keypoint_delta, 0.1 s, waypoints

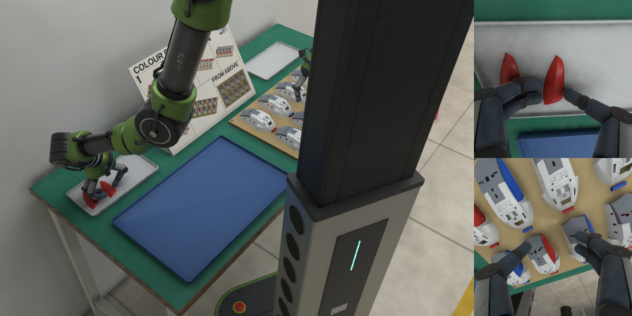R 241 969 1279, -2 100 2, 86 1 51, 68, tips 0 -43 145, 12 42 147, -12 42 146. L -374 1053 923, 3 100 3, 73 -4 68, 27, tips 0 23 129, 12 -21 130, -12 -21 130. Base. Camera 1050, 0 70 71, 100 0 0

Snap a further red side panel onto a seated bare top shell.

R476501581496500501505499503t500500500i500499500m500500500 L500502500502499504497500497t500500500i500500500m500499501 B500500500
